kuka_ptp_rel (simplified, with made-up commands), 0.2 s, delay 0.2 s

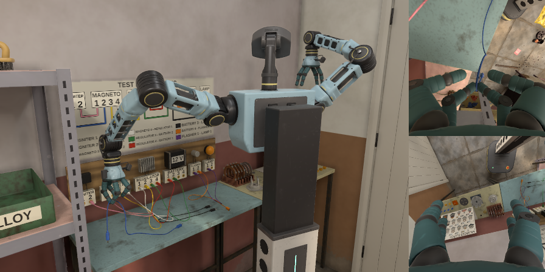R joints 32 140 -4 106 143 -108 -82, 265 -392 625, 0 0 -100, 0 100 0, 112, tips 19 -66 131, 19 66 131, -19 66 131, -19 -66 131. L joints 40 122 -88 103 105 -54 12, 146 611 213, -16 1 -99, -81 -58 12, 29, tips 19 23 109, 19 -23 109, -19 -6 128, -19 6 128. Torso joints 852. Base. Camera -946 686 692, 90 -37 -22, -38 -93 -1

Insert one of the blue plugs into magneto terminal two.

L: PTP_REL {A1 -0.74, A2 -3.64, A3 -0.21, A4 -1.12, A5 -3.41, A6 3.00, A7 1.34}
L: GRIP(29.9)
